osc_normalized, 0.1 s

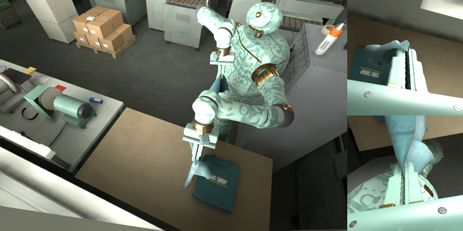R 244 167 714, -10 23 -97, 85 -48 -20, 3. L 475 585 711, 17 47 -87, 88 -47 -8, 3. Base. Camera 599 791 1283, -10 -58 -81, -99 14 2

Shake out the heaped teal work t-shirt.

[0.000, 0.000, 0.000, 0.000, 0.000, 0.000, 0.94, 0.000, 0.000, 0.000, 0.000, 0.000, 0.000, 1.00, 0.000, 0.000, 0.000]
